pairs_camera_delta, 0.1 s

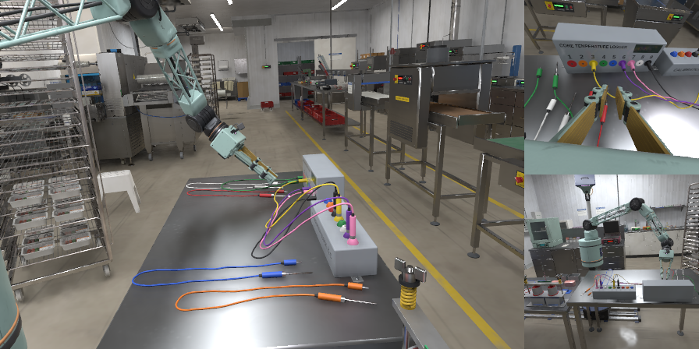R 29 8 1377, 76 65 1, -21 26 -94, 22. Base. Camera 473, -6 -96 -27

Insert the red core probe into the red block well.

position x=-20 y=+7 z=+14 rotation rx=-1.1 ry=+4.4 rz=-7.9 | base forward=+0 left=+0 turn_left=+0.0
